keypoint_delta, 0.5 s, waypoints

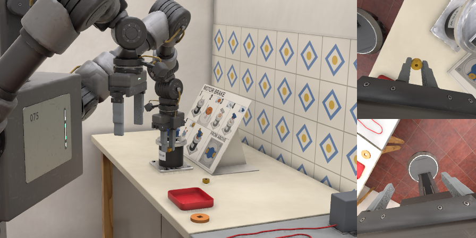R -109 285 1282, 0 100 0, -29 0 -96, 110. L -29 507 1921, 0 100 0, 74 0 67, 23. Camera 621, 0 21 98, 100 -1 0

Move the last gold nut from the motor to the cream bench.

R500500500 L499593461499499481504500519
